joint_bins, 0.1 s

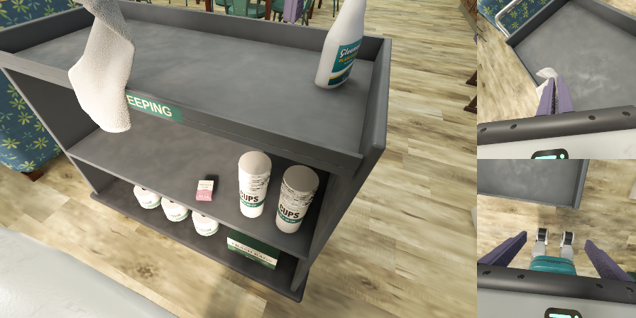R joints 156 -4 -123 62 -19 101 -128, 372 21 1088, 0 0 -100, 0 -100 0, 128. L joints 144 43 -128 78 -98 103 71, 524 492 1060, 21 63 -74, 85 -50 -18, 6. Torso joints 170. Camera 143 34 1139, 62 30 -72, 43 -90 0

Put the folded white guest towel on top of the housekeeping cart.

128 128 128 128 128 128 128 255 117 123 129 119 123 116 130 14 128
